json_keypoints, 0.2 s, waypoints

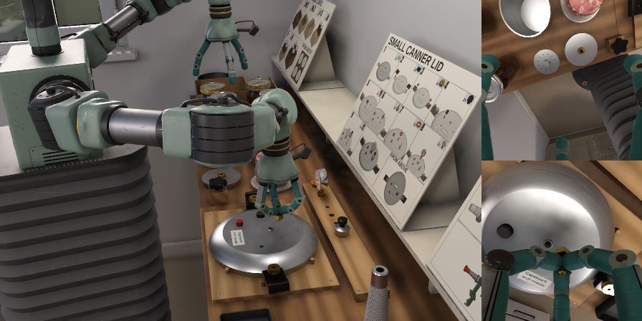R 454 -268 88, 2 -1 -100, -11 -99 0, 2, tips 0 -8 132, 8 5 132, -8 4 132. L 459 161 299, 0 0 -100, 0 -100 0, 142, tips 0 82 147, 71 -41 147, -71 -41 147. Base. Camera 129 -1177 673, 24 87 -43, 96 -29 -5
{"right": {"points": [452.4, -267.7, 207.7, 455.5, -257.6, 87.7, 453.1, -279.2, 87.8], "thumb": [0.0, -8.4, 131.8], "index": [7.8, 4.6, 132.2], "middle": [-8.0, 4.5, 131.9]}, "left": {"points": [459.5, 160.6, 418.6, 459.2, 79.7, 298.5, 459.2, 241.8, 298.7], "thumb": [0.0, 82.0, 146.6], "index": [71.1, -41.0, 146.5], "middle": [-71.1, -41.0, 146.5]}, "base": [0.0, 0.0, 0.000]}

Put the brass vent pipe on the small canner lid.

{"right": {"points": [422.9, -289.2, 210.3, 418.3, -282.0, 90.2, 428.8, -299.0, 90.5], "thumb": [0.0, -2.6, 127.8], "index": [-0.3, -1.2, 125.2], "middle": [-0.1, -0.2, 126.3]}, "left": {"points": [459.4, 160.7, 418.7, 459.2, 79.7, 298.6, 459.2, 241.8, 298.8]}, "base": [0.1, -0.2, 0.000]}
